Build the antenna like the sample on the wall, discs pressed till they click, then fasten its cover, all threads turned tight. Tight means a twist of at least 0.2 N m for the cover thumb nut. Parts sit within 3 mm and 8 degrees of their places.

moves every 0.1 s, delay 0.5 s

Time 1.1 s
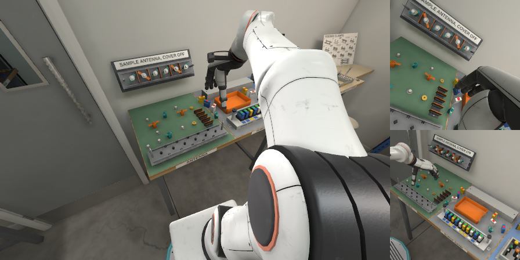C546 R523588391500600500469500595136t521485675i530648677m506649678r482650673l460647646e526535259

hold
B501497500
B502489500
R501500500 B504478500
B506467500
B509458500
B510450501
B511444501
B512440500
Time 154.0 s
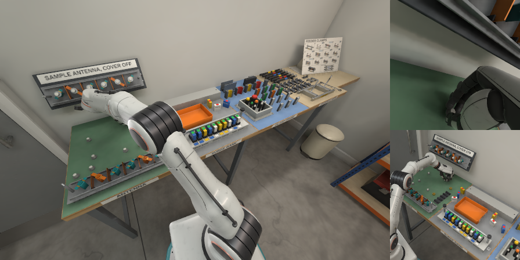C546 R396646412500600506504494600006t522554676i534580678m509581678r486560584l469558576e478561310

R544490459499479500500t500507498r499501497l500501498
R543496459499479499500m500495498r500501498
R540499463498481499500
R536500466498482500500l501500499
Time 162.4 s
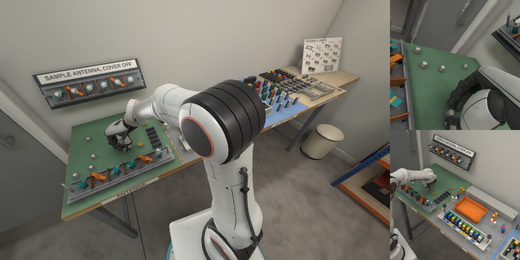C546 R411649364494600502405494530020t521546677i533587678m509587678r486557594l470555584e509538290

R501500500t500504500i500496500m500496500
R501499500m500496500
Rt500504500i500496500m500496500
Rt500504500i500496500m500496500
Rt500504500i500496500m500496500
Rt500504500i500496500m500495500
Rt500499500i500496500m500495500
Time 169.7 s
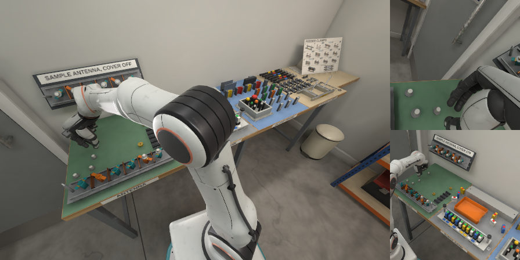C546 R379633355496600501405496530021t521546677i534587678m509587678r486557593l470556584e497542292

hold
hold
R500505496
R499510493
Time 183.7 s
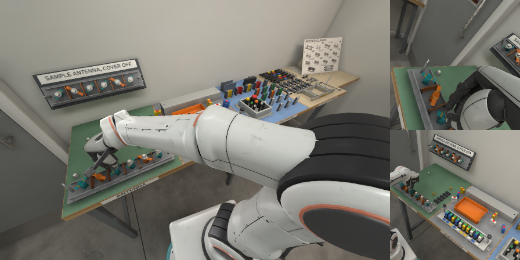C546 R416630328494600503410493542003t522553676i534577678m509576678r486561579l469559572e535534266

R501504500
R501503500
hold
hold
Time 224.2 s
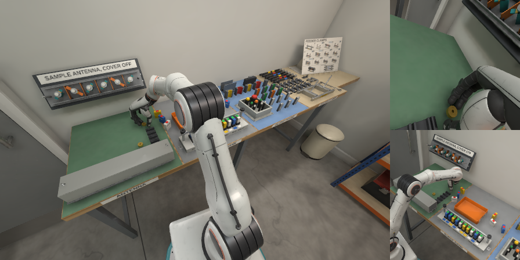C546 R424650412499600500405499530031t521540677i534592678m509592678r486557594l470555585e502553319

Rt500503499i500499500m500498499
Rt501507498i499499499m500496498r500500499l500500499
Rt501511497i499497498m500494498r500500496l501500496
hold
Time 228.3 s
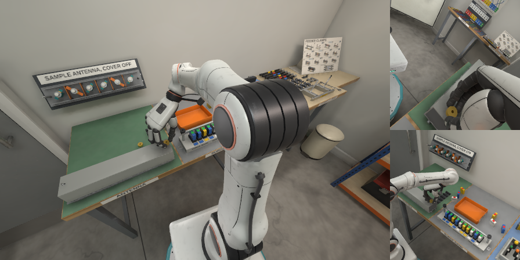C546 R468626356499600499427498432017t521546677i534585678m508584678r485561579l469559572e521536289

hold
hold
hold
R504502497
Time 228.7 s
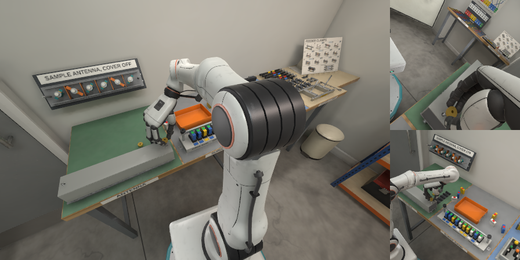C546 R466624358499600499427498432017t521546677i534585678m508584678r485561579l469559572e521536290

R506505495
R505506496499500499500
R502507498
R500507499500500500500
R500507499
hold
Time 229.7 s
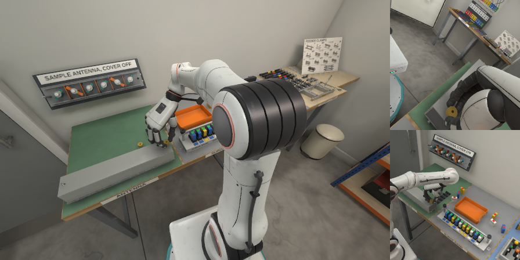C546 R468627356499600498427498432017t521546677i534584678m508584678r485561579l469559572e521536290

R501499500
R500493500
R498490502
R496490504
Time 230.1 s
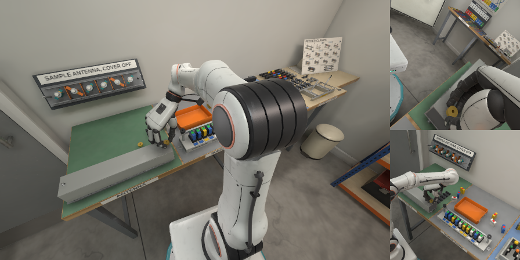C546 R468627356499600498427498432016t521546677i534584677m508583677r485561579l469559572e521536290

R497495503
hold
R501499499
hold
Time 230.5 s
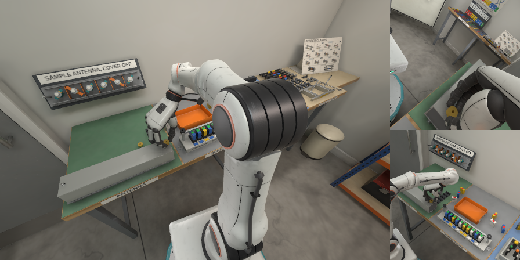C546 R468626356499600498427498432017t520546676i534584677m508584678r485561579l469559572e521536289

hold
R503501498
R506503496
R505504496499500499500
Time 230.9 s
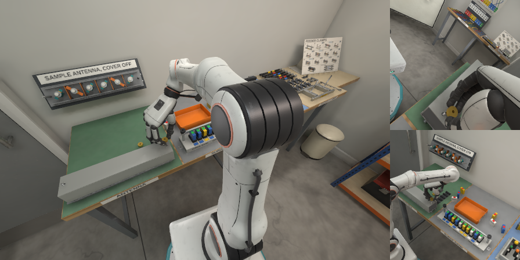C546 R466624358499600498427498432017t520546676i534584677m508584678r485561579l469559572e520536290

R503505498
R501506499t503511498
R501505499
R501505499
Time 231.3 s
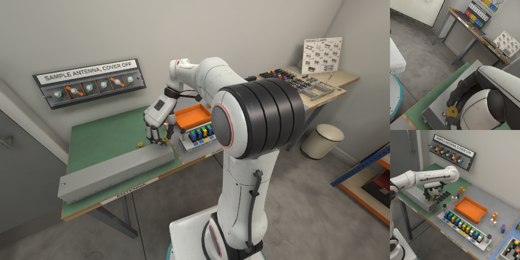C546 R467624357499600498427498432017t520546676i534584677m508584678r485561579l469559572e521536290

R501506499
hold
hold
hold
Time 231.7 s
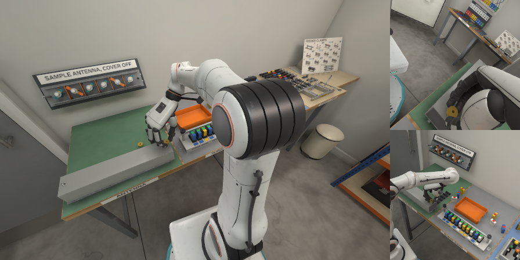C546 R468627356500600497427498432017t520547676i534584677m508584678r485561579l469559572e521536290

R501498500
R500493500
R497490502
R495490504
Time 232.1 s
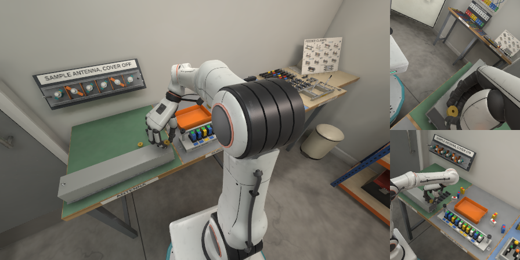C546 R468628356500600497427498432016t521546677i534584677m508583677r485561579l469559572e520536290

R497495503
hold
hold
R501501497
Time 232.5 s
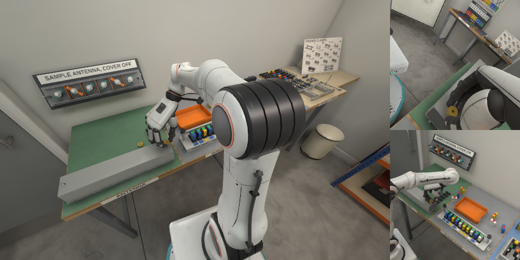C546 R468626356500600497427498432016t521547677i534585677m508584678r485561579l469559572e521536290

R502504496
R502505497
R502504498
R501502499t500511497i498494499
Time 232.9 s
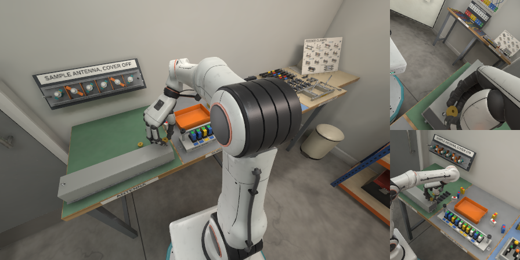C546 R467624358500600497427498432016t521547677i534585677m508584678r485561579l469559572e520536291

hold
hold
hold
R502501499
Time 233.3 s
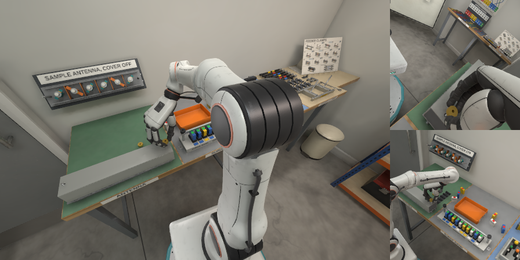C546 R467626357500600497427498432016t521547677i534585677m508584678r485561579l469559572e520536290

R502502499
R502502499
R501503499
R501504499
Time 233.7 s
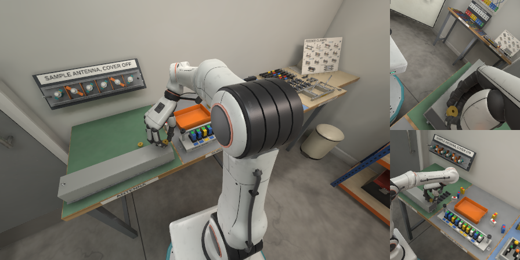C546 R467626356500600497427498432016t520547677i533585678m508585678r485561579l469559572e520536290

R501504500
hold
Rt503510497
R501500499
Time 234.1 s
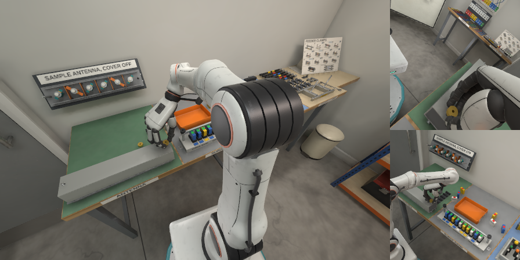C546 R467627356500600497427498432016t520547677i533585678m508585678r485561579l469559572e520536290

hold
Rt502507498i499495498m501496499
Rt501503500i500498500m500499500
R501499499t500499500i500501500m500501500
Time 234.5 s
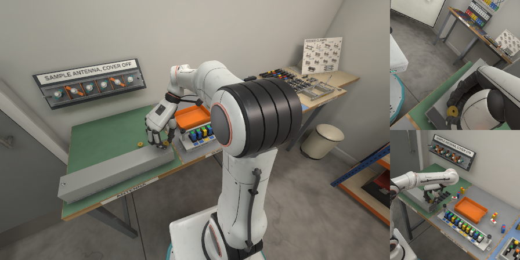C546 R467629356500600497427498432016t520547676i533585678m508585678r485561579l469559572e520536291

Rt500499500i500502500m500501500
Rt500498500i500502500m500502500
Rt500498500i500503500m500503500
Rt501495500i500506500m500506500r500499502l500499502
Rt501495500i500506500m500508499r501496504l500500504
Rt501496500m500504499r500498508l500499505
Rr500499505l501497508
Rr500500504
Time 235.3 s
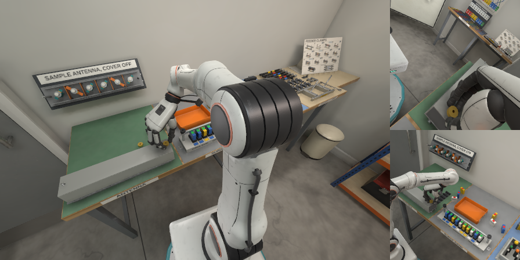C546 R467629356500600497427498432021t519545677i533587678m508587679r485561579l469559572e520536291

Rt501500500r500500503l501500503
Rr500500503l501500502
Rr500500503l501500502
R501499500r500500503
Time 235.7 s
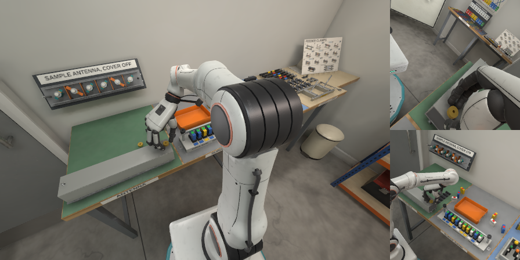C546 R467629356500600497427498432033t520540677i533593678m508594678r486558586l468558577e520536291

R502498500501500501500r500500503l501499502
R502497500
R502496499
R502496500
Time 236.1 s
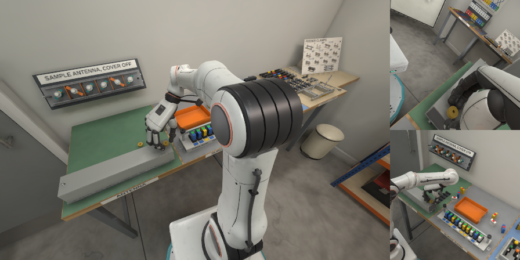C546 R467629356500600497427498432033t521540677i533593678m508594678r486558590l470556583e520536291

hold
hold
hold
hold
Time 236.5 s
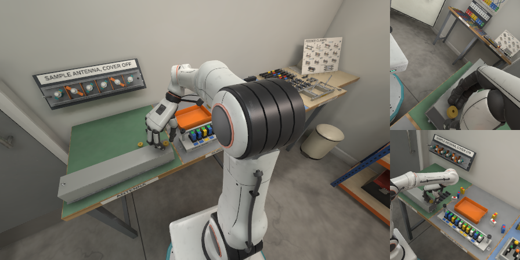C546 R468628356499600498427498432033t521540677i533593678m508594678r486557593l470555585e521536290

R501500499t500503500i500496500m501498500
R501500499501500501500t500506500i500494500m501496500
Ri500494500m500496500
Rt500505500i500494500m500495500
Rt500505500i500494500m500501500
R501500500500504500500i500499500m500501500
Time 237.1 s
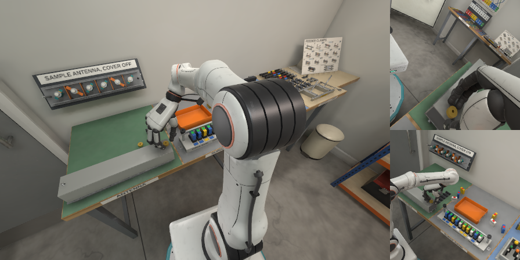C546 R468627356499600498427498432033t521540677i533593678m508594678r486557593l470555585e521536290

R501500499500521500500t500505500i500500499
R502500499500539500500t500503498i499495498m500497499l500500499
R501499498501547501500t501506498i499492498m500495499r500500497l500500497
R501499499501546501500t502509497i498490498m500493498r500500496l501500496
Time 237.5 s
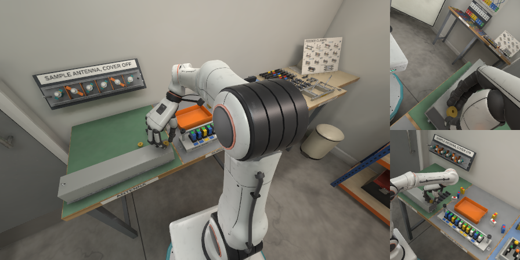C546 R468627356499600499427498432021t521546677i534587679m509590678r486557593l470555585e521536289

R501498499502543501500t502510497r500500496l501501496
R501499500502539501500r500500496l501501496
R502499500502535501500r500500496l501501496
R502498500502530500500r500501496l501501497
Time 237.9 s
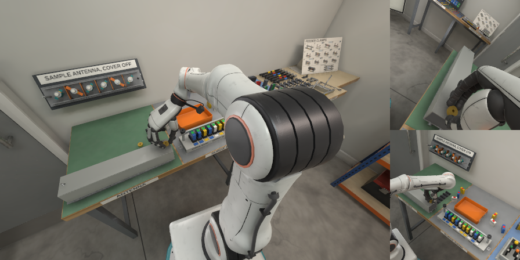C546 R468628356499600498406499466018t521549676i534586678m509591678r486557593l470555585e524534281

R501498500502527499500r500501496l500501497
R501499501502525499500r500501496l500501497
R502499501502523500500
R502498501502521500500r499501497l500501497
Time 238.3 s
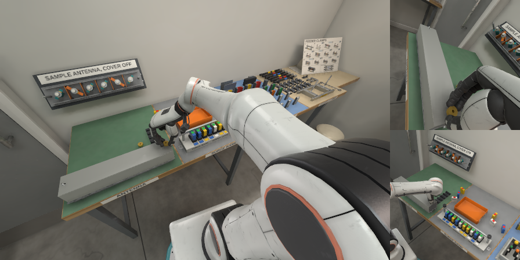C546 R468628356498600499406499534016t521549676i534585679m509589678r486557587l470556579e532535256

R502499501501520500500
R502499501501519499500
R502498501501519499500r500502499l500501499
R502499501501519499500
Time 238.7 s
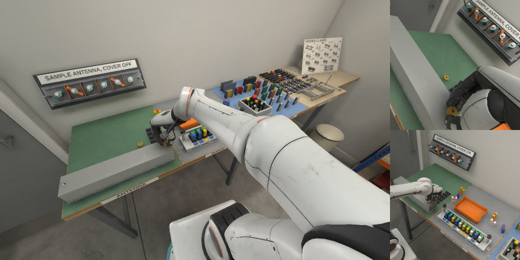C546 R468628356498600500425499567016t522549676i534585679m509588678r486558582l470558575e538538247

R502499501501520499500
R502498501501520499500
R502499501501522499500
R502499501500525499500
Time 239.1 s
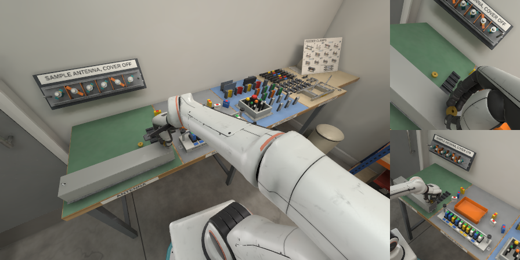C546 R468628356499600500446499584016t522549676i534585679m509588678r486559580l469558573e543539245

R502498502500529499500t499510497m499498499r499501499
R502498502500537499500
R502499502500543499500
R501499502500548498500
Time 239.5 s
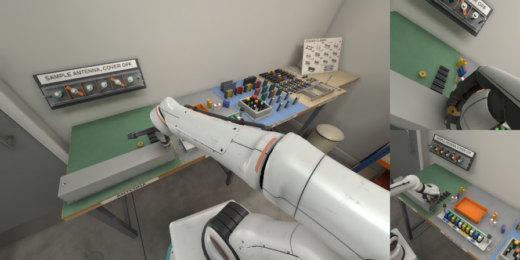C546 R467628355499600501478498597016t523549676i534585679m509588677r486560580l469559572e548539248

R502499502499552498500
R502499502499554499500
R502499501499554499500
R502499501499554499500
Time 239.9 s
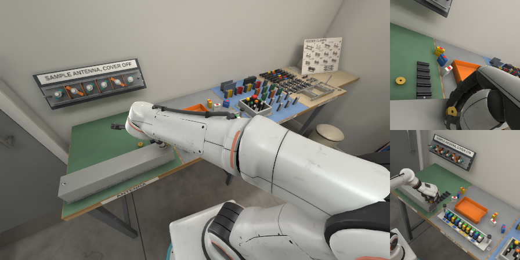C546 R467628356499600502531499595017t522548676i534584679m508587677r485561579l469559572e541535260

R502499501498554499500m501500500
R503499501498553499500
R503499500499553500500
R503499500499554500500
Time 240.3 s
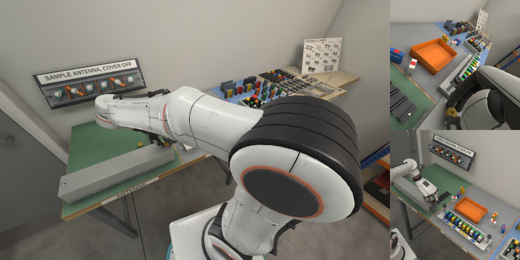C546 R467628356500600502590499543017t521547677i534583679m508586677r485561579l469559572e519534277

R502500500499554500500
R502500500499553501500
R503499499499553501500t504512497i499494498
R503499499499551501500
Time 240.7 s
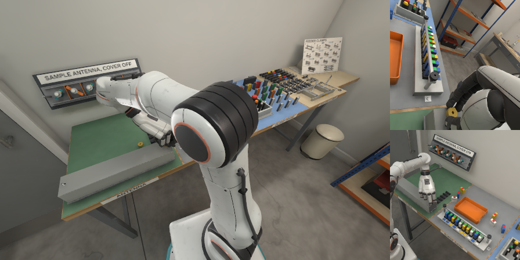C546 R467628356502600500597498474017t520547676i534583678m509587677r485561579l469559572e507538289

R502499499500548502500
R502499499500532502500
R502499499500513502500
R501499500
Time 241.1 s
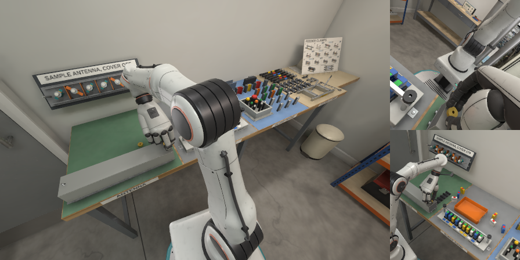C546 R468628357502600499538498407017t519548676i534583678m509588677r485561579l469559572e506542302

Rt504510498
R501499499t503506498i499495498m500499500
Rt501502499i499498499
Rt499500500i499500500m500501500
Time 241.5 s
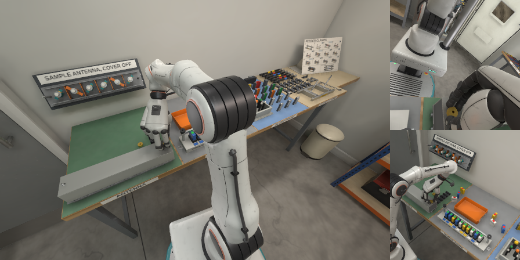C546 R468628357500600498490498401016t520548676i534583679m509588677r485561579l469559572e511541302

Rt500499500i500501500
Rt500499500i500502500m500502500
Rt500498500i500502500m500503500
Rt500496500i500505500m500505500r500500501l500500501
Rt501494500i500509499m500506500r500499502l500499502
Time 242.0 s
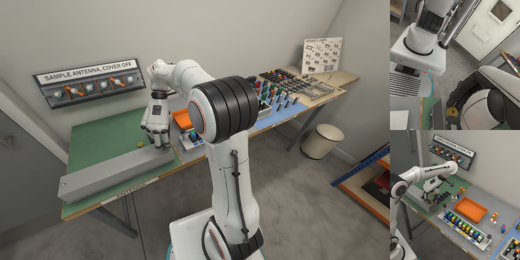C546 R468628357500600498490498400018t520547676i534584678m509588677r485561579l469559572e511541302

Ri500507499m500503500r500497509l501497507
Ri500503500m500500501r500498506l501498505
Rt501499500m500498500r501496506l501498507
Rm500498500r501498505l501499506
R501498499500499500500
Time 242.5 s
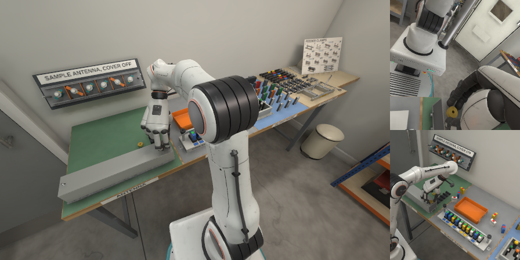C546 R468628357500600498490498400026t519544676i534589679m509593677r485561580l468559573e511541301

R500497500500483500500r500500503
R500497500500464500500r499501502l501500501
R499498500500454499500r499501502
R499497499501452499500
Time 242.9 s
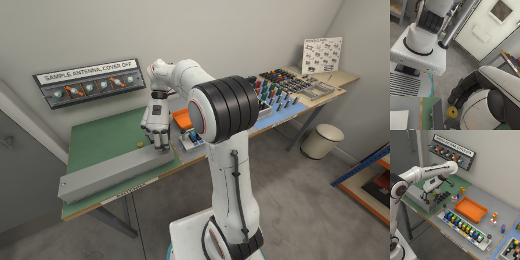C546 R468628357500600498490498400033t521540676i534594678m509594678r486556589l469556582e511541301

R499496499500450499500
R500496499500448498500
R500497498501448498500
R501498498501449499500
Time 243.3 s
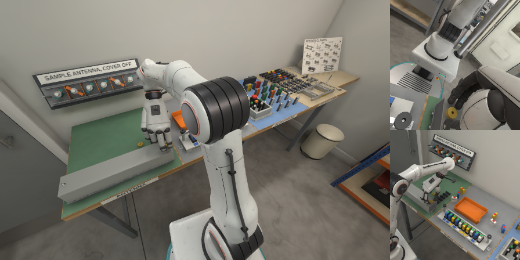C546 R468627357499600498526498403032t521540676i534594678m509594678r486556592l470556584e508542302

R501498499500448499500
R501498499500448499500
R501498498501448500500
R501499498501448500500
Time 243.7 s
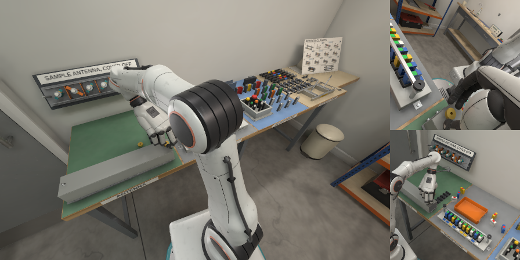C546 R467626357501600499586499449032t521540676i534594678m509594678r486557593l470556584e504541297

R502499499501449500500
R502498499501448500500
R502498498501449501500
R502499499501451501500
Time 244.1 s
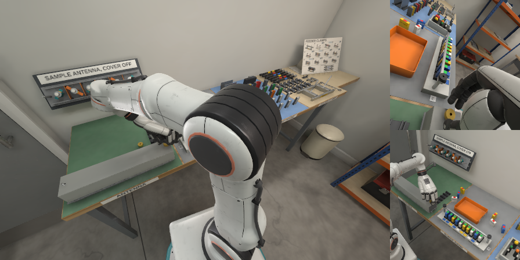C546 R467626356502600499594499535033t521540676i534594678m509594678r486557593l470556584e516535279

R502499499501456501500
R501499499501462502500
R501499499501468502500
R502498500501473502500
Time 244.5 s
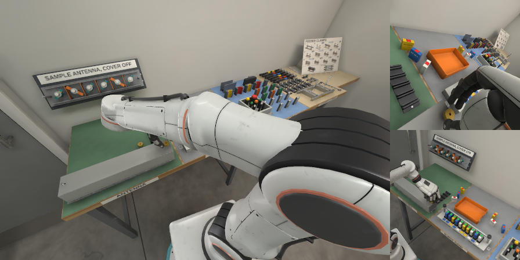C546 R467626356502600500541499591033t521540676i534594678m509594678r486557593l470556584e537535264

R502498501501477501500
R502499501501479501500
R501499501500480501500
R501499501500481501500
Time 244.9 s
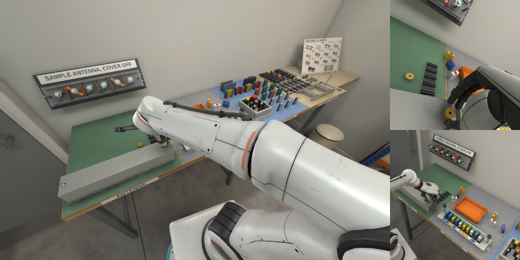C546 R467626356501600501488500599032t521540676i534594678m509594678r486557593l470556584e546538253

R501499501500481501500
R501499501500481502500
R501499501500481501500
R501500501500480501500
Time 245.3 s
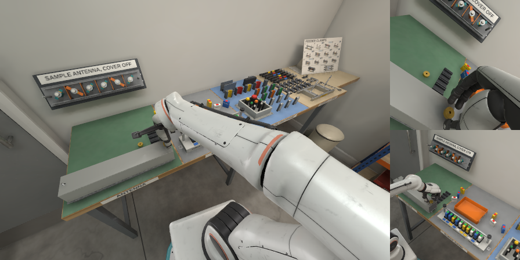C546 R468626356501600501451499587032t521540676i534594678m509594678r486557593l470556584e545539245

R501500501499478501500
R501500501499476501500
R501500501499473500500
R501500501499469500500
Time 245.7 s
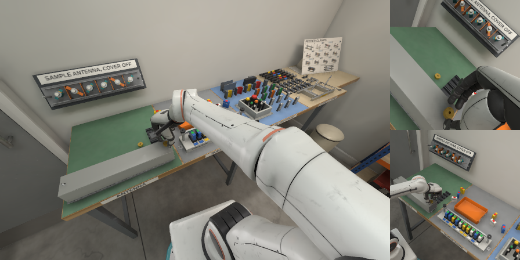C546 R468625356500600502430499572032t521540676i534594678m509594678r486557593l470556584e541539245

R500501501499465500500
R500502501499462500500
R501503501498459500500
R501504501498454500500
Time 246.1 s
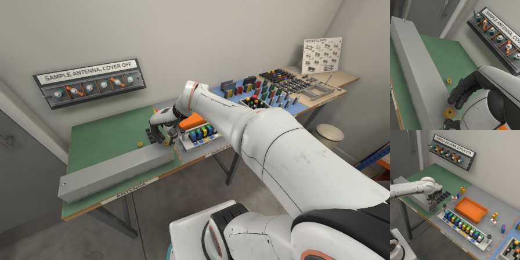C546 R468625356499600502407499537032t521540676i534594678m509594678r486557593l470556584e533536253

R501504501498452499500
R500504501498453498500
R500503501498463499500
R500502501498482499500
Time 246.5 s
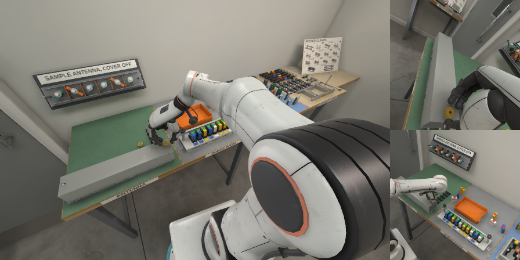C546 R468626356498600502401499488032t521540676i534594678m509594678r486557593l470556584e529534266

hold
hold
hold
hold
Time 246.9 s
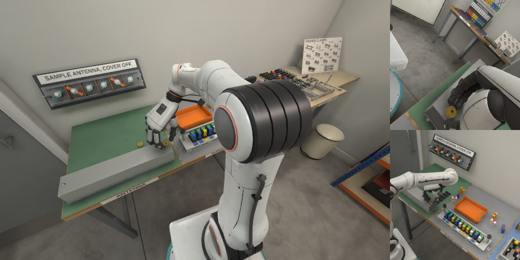C546 R468627357497600500436499423033t521540676i534594678m509594678r486557593l470556584e520536291

R501500499t500504500i500494500m500495500
R501500498499500499500
Rt500504500i500494500m500495500
Rt500503500i500494500m500501500
Rt500503500i500494500m500501500
